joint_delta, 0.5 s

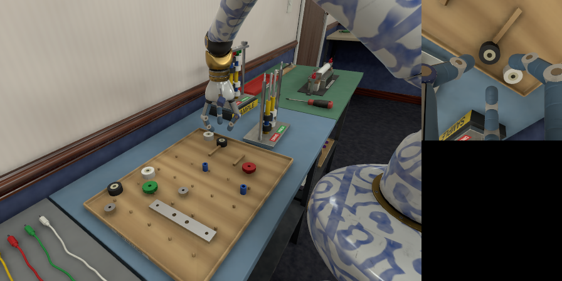R joints -11 48 -38 91 34 54 -44, 558 -125 862, -1 0 -100, 99 10 -1, 47, tips 0 -32 146, 27 16 147, -27 16 147. Torso joints 516. Base. Camera 184 442 1220, 50 -69 -52, -82 -57 -4

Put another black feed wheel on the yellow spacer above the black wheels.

R511518516507514471491501t500500500i500500500m501500500 B500500500
